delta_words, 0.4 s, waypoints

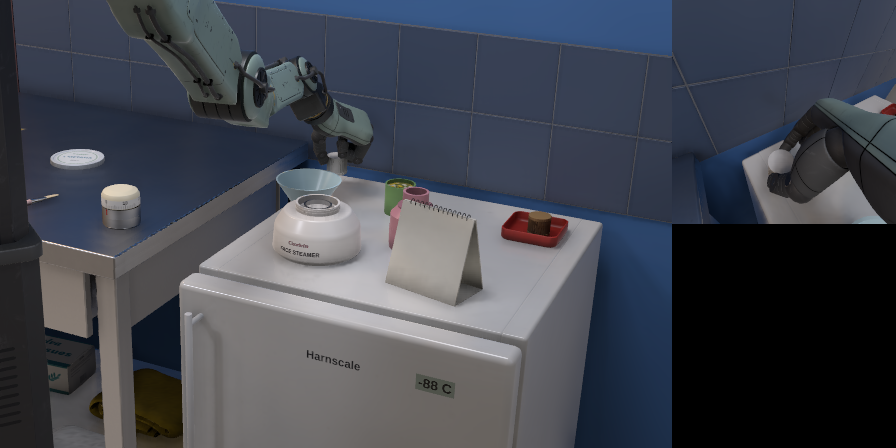R 25 666 2008, -13 86 49, 97 0 25, 20, tips 20 28 148, 21 81 150, 8 53 78, -13 50 70. Base. Camera 731, 1 37 93, 100 -3 0

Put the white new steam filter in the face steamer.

R up 39 close 15t502522494i503479494m500500499r500501498 B500500500
